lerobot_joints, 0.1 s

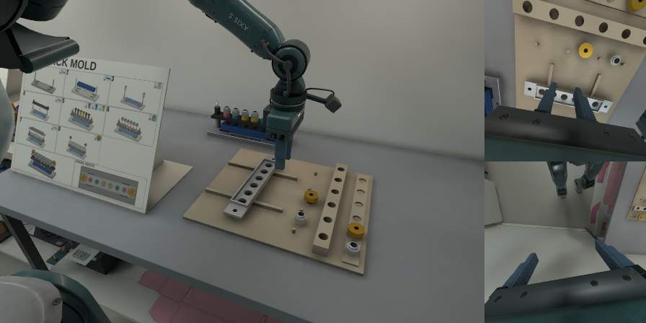R joints -39 137 81 112 -46 100 -110, 317 -153 492, 0 0 -100, 0 100 0, 110. L joints 40 96 -75 107 -95 56 -7, 289 505 84, 0 0 -100, -33 -94 0, 34. Torso joints 493. Base. Camera 246 -42 425, -7 84 -54, 100 8 0
{"right_j1.pos": -39.4, "right_j2.pos": 137.4, "right_j3.pos": 81.3, "right_j4.pos": 111.8, "right_j5.pos": -45.8, "right_j6.pos": 100.4, "right_j7.pos": -109.5, "right_grip.pos": 100, "left_j1.pos": 40.2, "left_j2.pos": 96.4, "left_j3.pos": -74.8, "left_j4.pos": 106.6, "left_j5.pos": -95.5, "left_j6.pos": 55.8, "left_j7.pos": -6.6, "left_grip.pos": 31, "t1.pos": 492.7, "forward.pos": 0.0, "left.pos": 0.0, "turn_left.pos": 0.0}

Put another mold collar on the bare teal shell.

{"right_j1.pos": -39.4, "right_j2.pos": 137.3, "right_j3.pos": 81.3, "right_j4.pos": 111.8, "right_j5.pos": -45.8, "right_j6.pos": 100.4, "right_j7.pos": -109.5, "right_grip.pos": 100, "left_j1.pos": 40.1, "left_j2.pos": 91.3, "left_j3.pos": -73.0, "left_j4.pos": 111.2, "left_j5.pos": -101.9, "left_j6.pos": 59.3, "left_j7.pos": 4.2, "left_grip.pos": 31, "t1.pos": 492.7, "forward.pos": -0.1, "left.pos": -0.2, "turn_left.pos": 0.0}
